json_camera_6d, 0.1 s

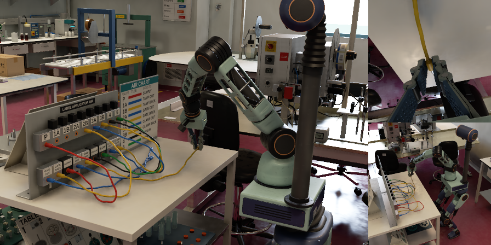R 59 97 1991, 14 74 66, -93 -13 34, 13. Base. Camera 678, 3 -97 -26
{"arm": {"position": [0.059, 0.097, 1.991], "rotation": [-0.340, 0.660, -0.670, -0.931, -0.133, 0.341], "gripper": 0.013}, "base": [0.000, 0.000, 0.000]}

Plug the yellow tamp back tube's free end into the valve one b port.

{"arm": {"position": [0.068, 0.106, 1.932], "rotation": [-0.295, 0.660, -0.690, -0.949, -0.116, 0.294], "gripper": 0.000}, "base": [0.000, 0.000, 0.000]}
